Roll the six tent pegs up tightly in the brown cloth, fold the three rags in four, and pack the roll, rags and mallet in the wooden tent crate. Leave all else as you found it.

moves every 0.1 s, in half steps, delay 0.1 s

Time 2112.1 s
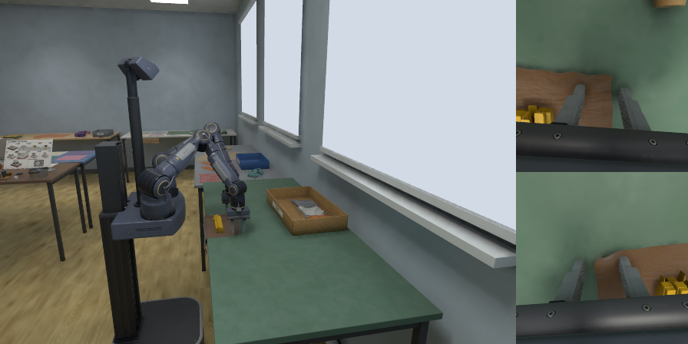C514 R476670609500600500402500480042e430558643 L464670667501600500598499520042e432556714

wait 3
L498500500
R498502498 L498502500
L498504500
R498504500500500500496 L498504500500500500496
R500504500 L498502500
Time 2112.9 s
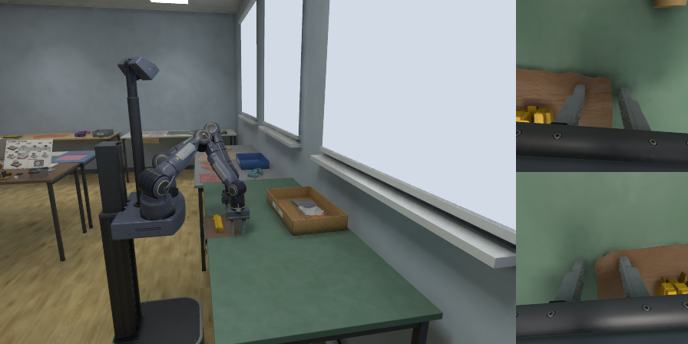C514 R476670609500600500402500480042e430559643 L464670667501600500598499520042e432557714

hold
hold
R498502498500500500496
L498502500500500500496
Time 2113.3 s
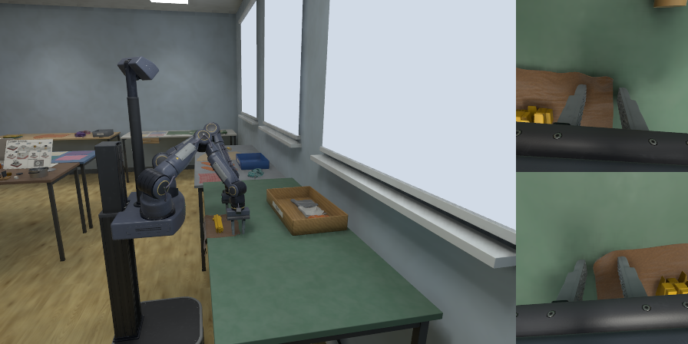C514 R476671609500600500402500480038e430559643 L464670667500600500598500520038e432557714

R496502499500500498496 L496502499500500500492
R494502499 L494502497
R494502499500500498495 L494502497500500498495
R492504499 L492502497
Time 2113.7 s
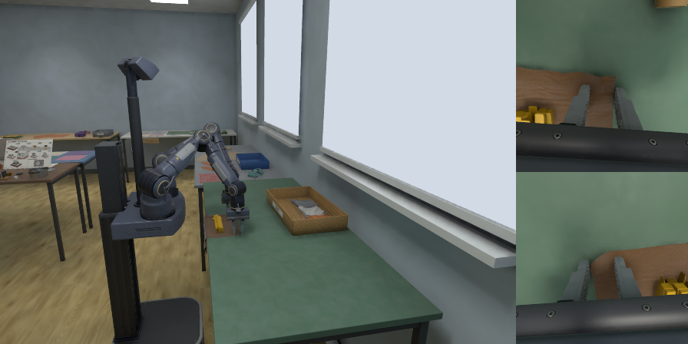C514 R476671609500600500402500480030e429559643 L463670667500600500598500520030e432557714

R494502499502500500497 L494502499500500500497
R492502499 L494502499
R494502497500500500496 L494502499500500500496
R492502497 L492502499
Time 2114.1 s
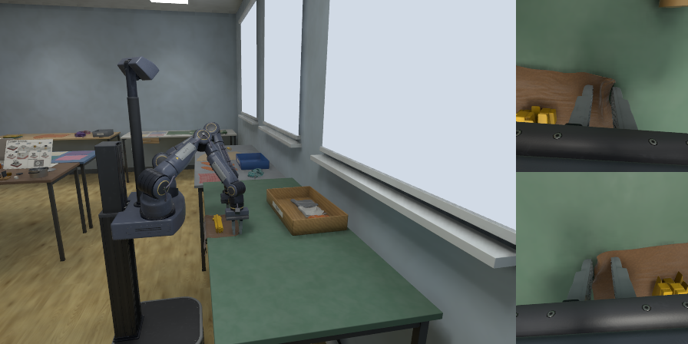C514 R475671609500600500402500480022e429558643 L463670667500600500598500520022e432556714

R494502497500500500496 L494502499500500500496
R494502499 L492502499
R494502499500500498496 L494502499500500498497
R492504499 L492502499
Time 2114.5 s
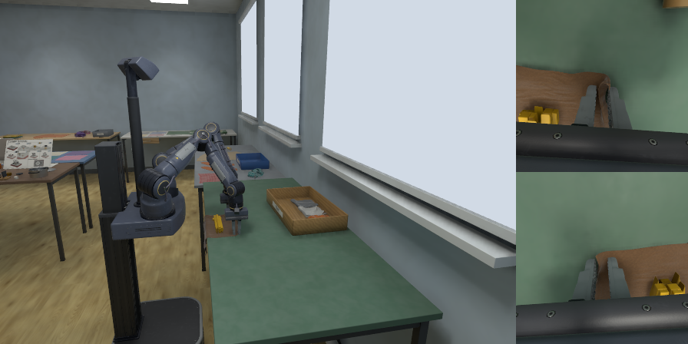C514 R474671608500600500402500480014e429558643 L461670667500600500598500520014e432556714

R492502499500500500497 L494502499500500500497
R492502497 L494502499
R494502497500500500497 L494502497500498500497
R494504497 L492502497
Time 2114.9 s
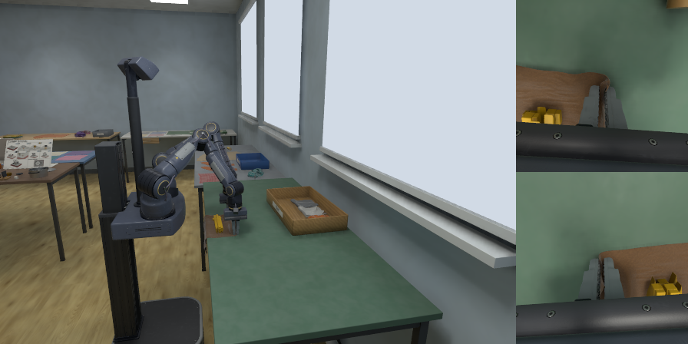C514 R473671608500600500402500480005e428557643 L461670667500600500598500520007e432555713

R494502499 L492502499
R492502499 L492502499
R492502497 L492502499
R492504497 L492504499
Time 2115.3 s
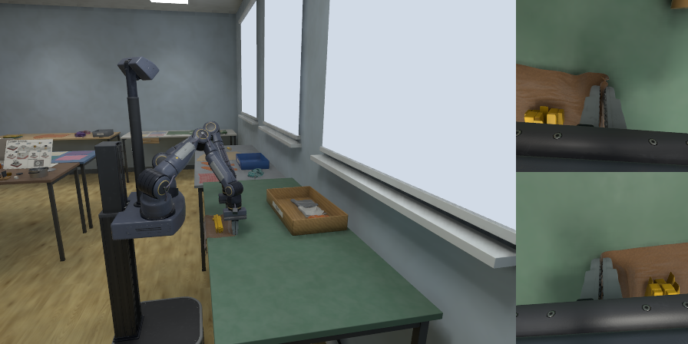C514 R472671608500600500402500480002e428557643 L460670666501600500598499521006e432555713

R492504497 L492502499
hold
R496502497
hold
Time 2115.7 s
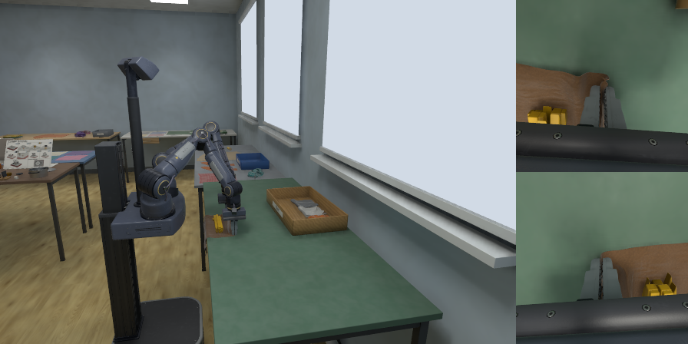C514 R472671608500600500402500480002e428557643 L459670666501600500598499521006e432555713

hold
R498500500 L498502502
R500498500 L500498502
R502496498 L502496500
R502494498 L502496500
R504496499 L504496501
R508496501 L508496501
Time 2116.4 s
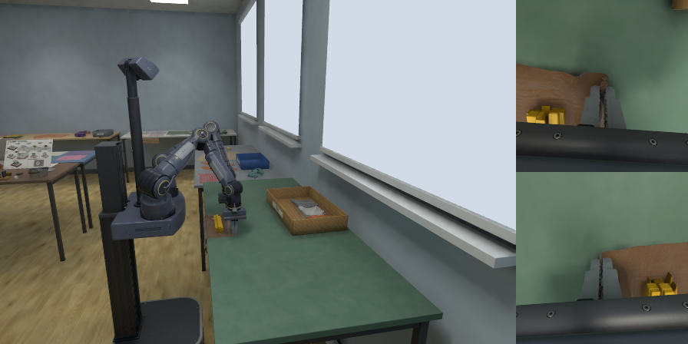C514 R472670608500600500402500480002e428557643 L459670667500600500598500521005e431554713

R510498502 L510498502
R510498502 L510498500
R514498503 L514498501
R516498501 L516498503
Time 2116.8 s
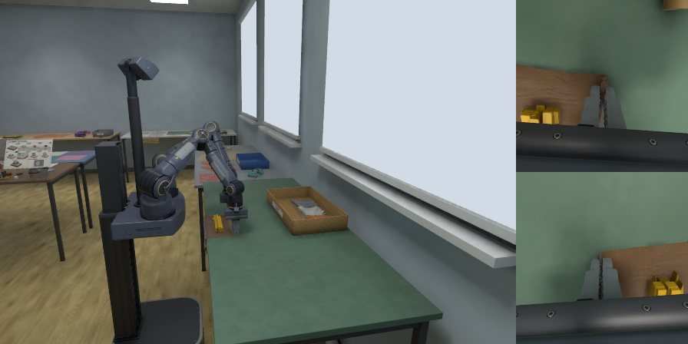C514 R474670609500600500402500480002e428557643 L462669667500600500598500521005e432555713

R518500501 L516500503
R518500503 L516498503
R518498503 L518498503
R518498503 L520498504
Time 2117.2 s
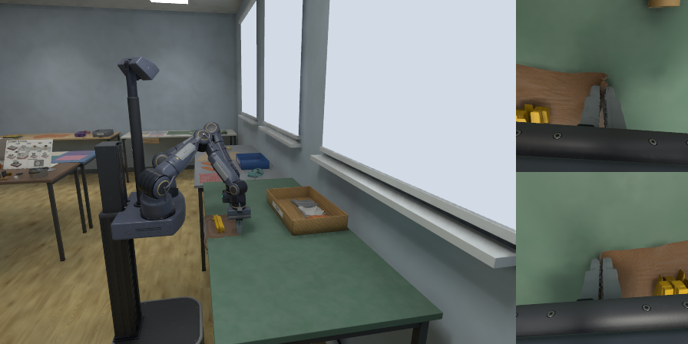C514 R478670609500600500402500480002e430559643 L465669668500600500598500521005e432556714

R518500503 L520500504
R518500503 L518500503
R518498503 L516498501
R516498503 L516498501
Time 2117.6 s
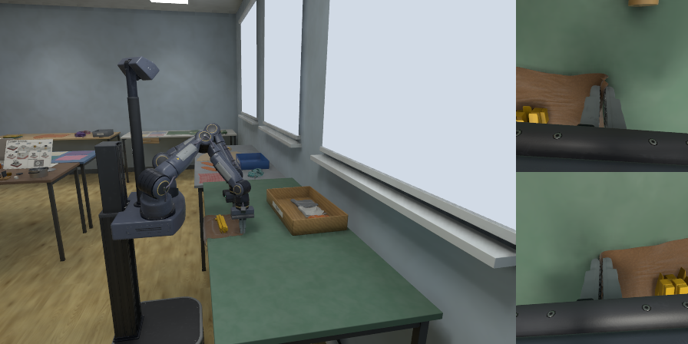C514 R482670610500600500402500480002e431560642 L470670669500600500598500521005e433558714

R514498503 L514498503
R512500500 L511500504
R506500499 L506500501
hold
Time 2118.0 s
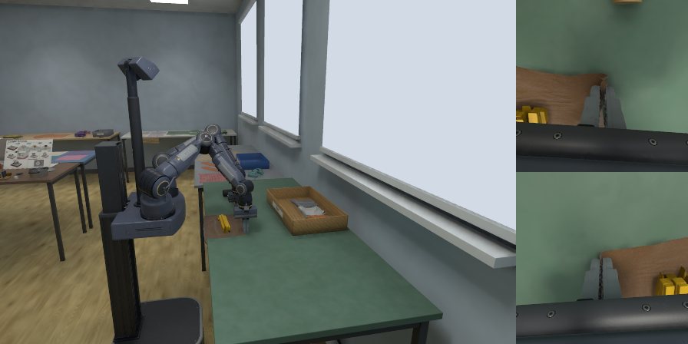C514 R486669611500600500402500480002e433562642 L473669669500600500598500521005e434559714

hold
hold
R500498500
hold
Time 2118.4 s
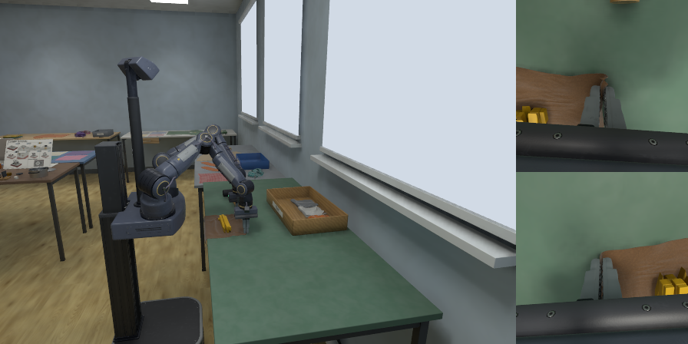C514 R486670611500600500402500480002e433562642 L473669669500600500598500521005e434559714

hold
hold
hold
hold
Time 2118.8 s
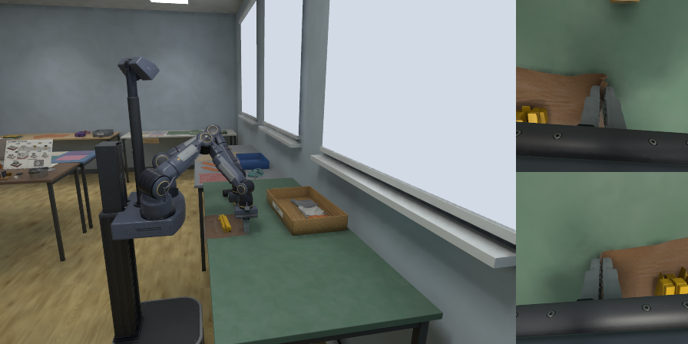C514 R486669611500600500402500480002e433562642 L473670669500600500598500521005e434559714

hold
hold
hold
hold
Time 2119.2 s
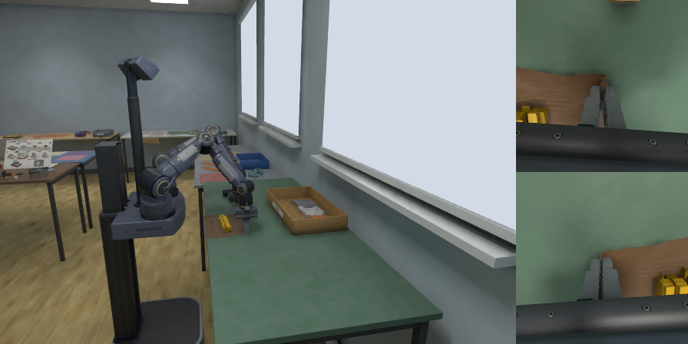C514 R486669611500600500402500480002e433562642 L473670669500600500598500521005e434559714

hold
hold
R500498500 L502498500
R504498501 L506498501
R506498499502500500500 L508498501500502500500
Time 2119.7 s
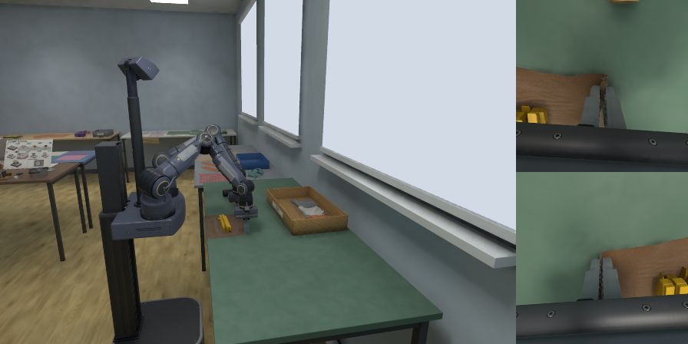C514 R486669611500600500402500480002e433562642 L474669670500600500598500521005e434559714

R508498499 L510498500
R512498502 L514498501
R518500503 L518498503
R520500504 L521498506
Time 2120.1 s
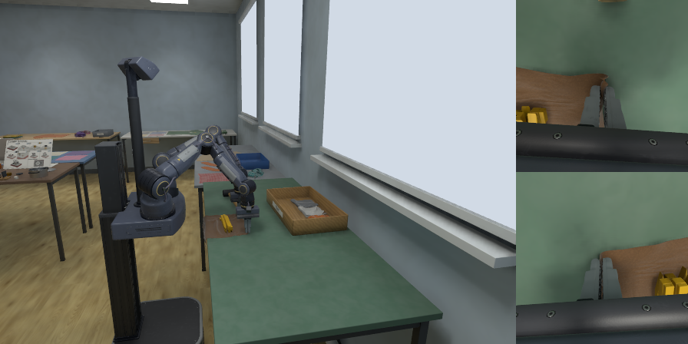C514 R488669611500600501402500480002e434562641 L476669670500600500598500520005e434561714

R520500504 L522498504
R522498504 L522500504
R524498504 L524500504
R522498504 L524498504
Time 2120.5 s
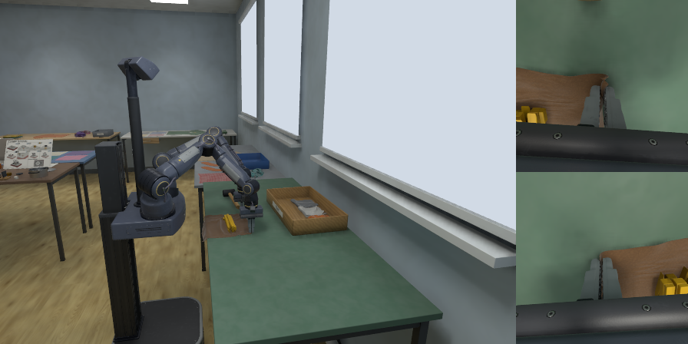C514 R493669612500600501402500480002e436564641 L481669671500600500598500520005e436563714

R522500502 L524498504
R522498504 L524498504
R522498504 L524498504502500500500
R522498504 L524498504
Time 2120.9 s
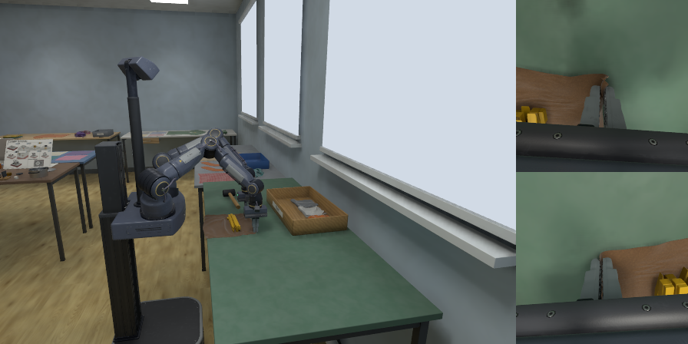C514 R498669614500600501402500480002e439567640 L486669672500600500598500520005e437565713

R522500504 L522498504
R522500504 L522500504
R520498504 L522498504
R518498501 L520498504
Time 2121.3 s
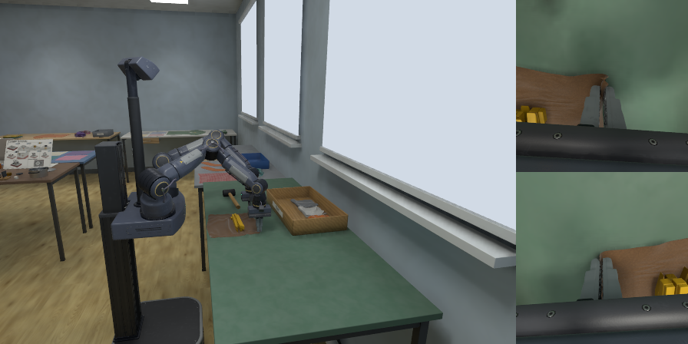C514 R503669615500600501402500480002e441569639 L492669673500600500598500520005e439568712

R518498503 L518498503
R514498503 L514500501
R510498502 L512498500e506516503
R508500501 L508498501e504514503
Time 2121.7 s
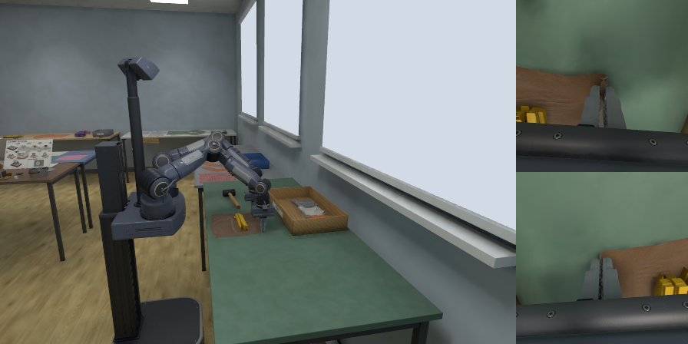C514 R507669615500600501402500480002e443571638 L496669674500600500598500520005e440570711

R508500501 L508498503
hold
hold
hold
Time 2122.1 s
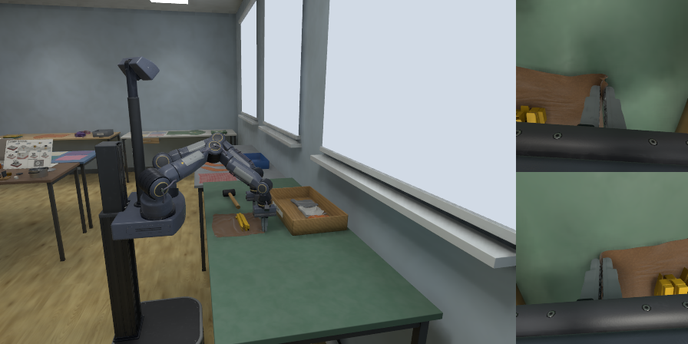C514 R509669616500600501402500480002e444572637 L498669675500600500598500520005e440571711

hold
hold
R500498500
hold
R498498500
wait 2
R496496499500500498500 L496496497
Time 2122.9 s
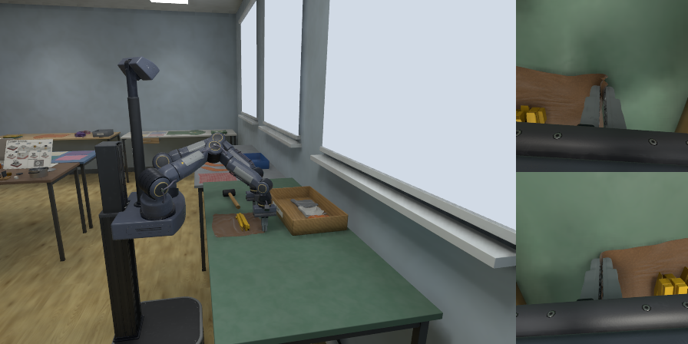C514 R509669616500600501402500480002e444572637 L498669675500600500598500520005e440571711

R496494499 L496492497500500498500
R494492499501500496500 L494490497499500496500
R494492497 L494490499
R494492497498500498500 L494490499500498498500
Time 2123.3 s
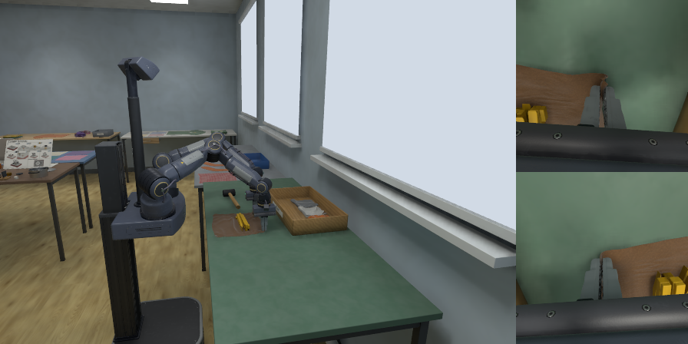C514 R508668616501600501402501480002e443570638 L497668674501600500598499520005e440570712

R496492497498500498500 L494490499500498498500
R494490497501500494500 L492490497501500494500
R492488497501500492500 L492488497501500492500
R490486498501500492500 L492486497501500492500
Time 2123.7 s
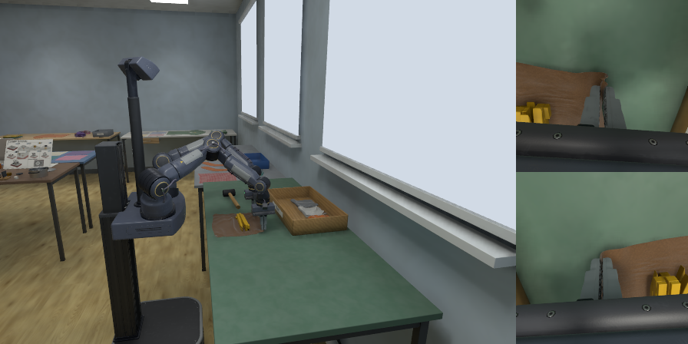C514 R508667616504600501402504480002e441569638 L496667674504600500598496521005e438568712

R492488499501500492500 L492488499501500492500
R492488499501500492500 L490488498501500492500
R492488497502500490500 L490486498501500492500
R491484496504500489500 L490484498504500489500
